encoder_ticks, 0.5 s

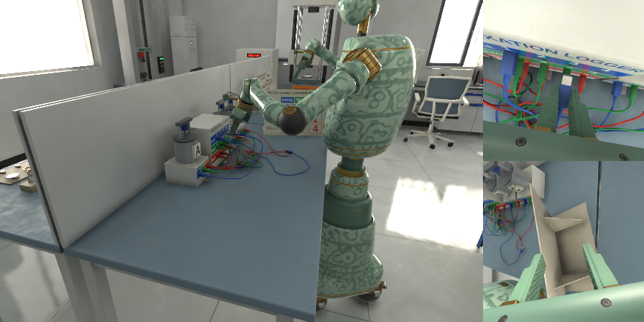R joints -15 68 51 106 -111 121 141, 353 -458 314, 35 55 -75, 26 -83 -49, 50. L joints 52 43 -51 109 80 -108 84, 521 233 134, 40 -1 -92, 0 -100 1, 14. Torso joints 386. Base. Camera 131 1314 499, 28 -87 -40, -95 -31 1
1879,2820,2631,3259,784,3420,3652,50,2638,2539,1471,3286,2955,815,3003,14,386,0,0,2048

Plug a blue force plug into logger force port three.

1879,2820,2631,3259,784,3420,3653,50,2652,2518,1464,3253,2950,808,2999,0,386,0,0,2048
